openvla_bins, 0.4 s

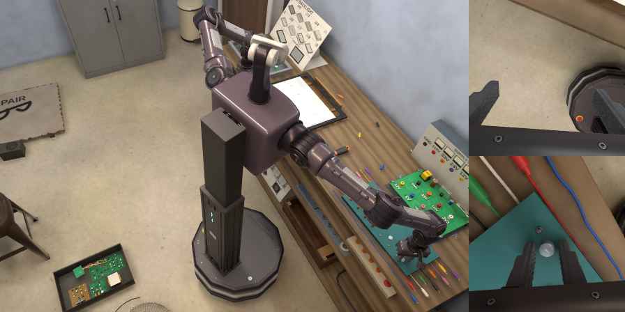R 687 419 1515, -2 62 79, -100 -8 3, 27. L 64 -386 1997, -2 62 78, 66 60 -46, 110. Base. Camera 2223, 2 -62 -78

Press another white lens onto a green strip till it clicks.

128 128 128 128 128 128 20 128 128 128 128 128 128 255 128 128 128
